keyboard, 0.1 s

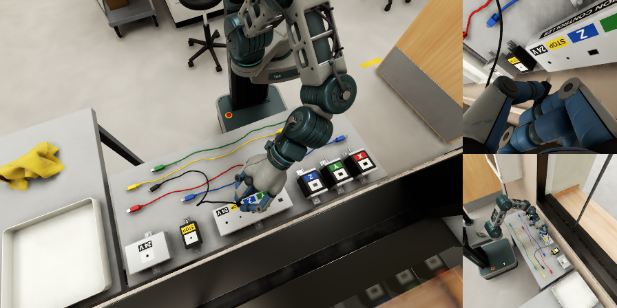R 3 580 106, -53 75 -41, 53 -9 -84, 7, tips 0 -6 156, -17 0 122, 0 20 159, 22 0 94. Base. Camera 717, -4 92 38, 100 4 0

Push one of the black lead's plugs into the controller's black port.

> a9 f7 s11 x7
